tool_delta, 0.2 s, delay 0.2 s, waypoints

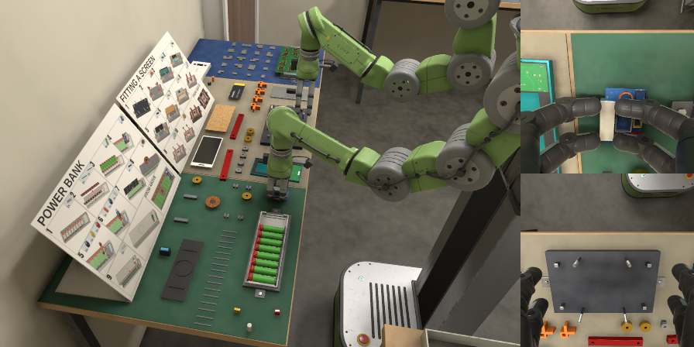R 157 761 1150, 0 100 0, -15 0 -99, 126, tips 18 -74 147, 18 74 147, -18 74 147, -18 -74 147. L 66 888 850, 0 100 0, -20 0 -98, 11, tips 18 14 131, 18 -13 131, -18 -14 130, -18 14 131. Base. Camera 899, 1 69 72, 100 -1 0

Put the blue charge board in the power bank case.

R501501500 L500500500500500500489t500498498i500506497m500506497r500493497 B500501500
